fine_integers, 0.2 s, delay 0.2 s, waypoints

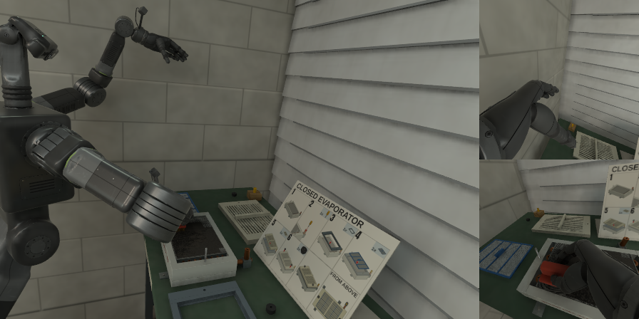R 365 -237 104, 33 57 -75, 87 -49 1, 18, tips 15 30 124, 23 63 125, 6 64 125, -10 42 56, -22 41 51. L 565 43 649, 33 -66 -67, -94 -21 -26, 96, tips 15 12 123, 21 -106 124, 4 -106 125, -13 -107 122, -28 -104 102. Base. Camera -271 -972 609, 77 58 -27, 62 -77 10
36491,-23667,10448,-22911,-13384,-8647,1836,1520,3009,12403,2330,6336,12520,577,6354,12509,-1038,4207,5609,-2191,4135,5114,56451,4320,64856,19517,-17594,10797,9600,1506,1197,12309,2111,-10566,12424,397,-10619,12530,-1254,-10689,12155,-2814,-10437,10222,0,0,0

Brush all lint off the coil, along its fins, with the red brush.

35666,-23230,10245,-22948,-13307,-8618,366,1813,5459,11479,2160,5062,12112,595,5268,12060,-965,4143,5630,-2119,4062,5187,56531,4261,64826,19526,-17541,10813,9600,1501,1195,12310,2111,-10563,12425,395,-10616,12531,-1257,-10691,12154,-2816,-10435,10223,19,18,-2
